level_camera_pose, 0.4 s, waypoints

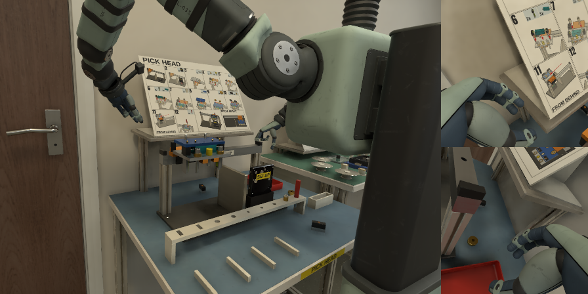R 210 215 1079, -3 98 -18, -97 1 23, 43, tips 12 12 105, 19 67 106, 5 67 105, -9 33 55. L -246 88 770, 51 82 26, 47 -1 -88, 30, tips 12 -18 104, 20 -61 105, 6 -61 105, -9 -34 55. Base. Camera 401, 1 21 98, 100 -5 0
R552554520497598482403501523043t500500500i500500500m500500500r500500500 L439522443551582526547499412030t500500500i500500500m500500500r500500500 B500500500

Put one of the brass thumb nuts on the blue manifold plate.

R548570520501600496400501494042t500501500i500499500r501500500 L439522442551582526547499412031
